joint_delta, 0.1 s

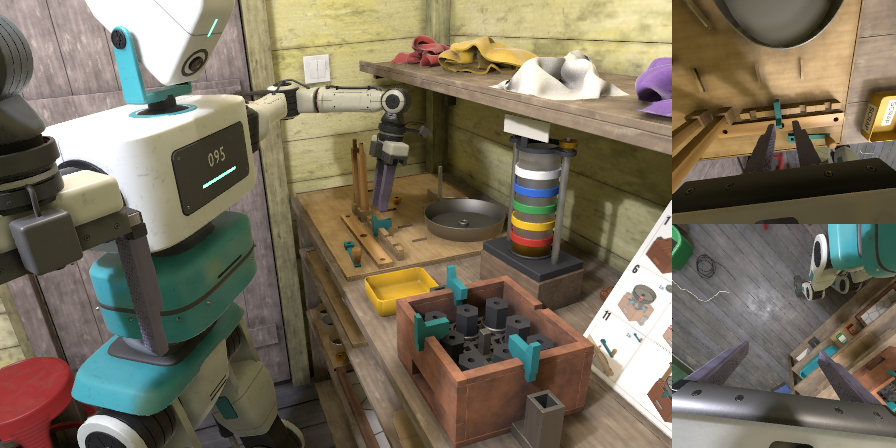R joints 43 112 -9 125 -55 107 -129, 240 -400 1138, 0 0 -100, 34 94 0, 128. L joints 83 98 -84 105 100 -98 -138, 281 500 950, -17 -14 -98, 58 -81 2, 31. Torso joints 376. Base. Camera 557 -632 1403, -30 87 -40, 95 30 -7

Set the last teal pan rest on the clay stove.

R500500500500500500500500 L496499492493483504473500 B500500500
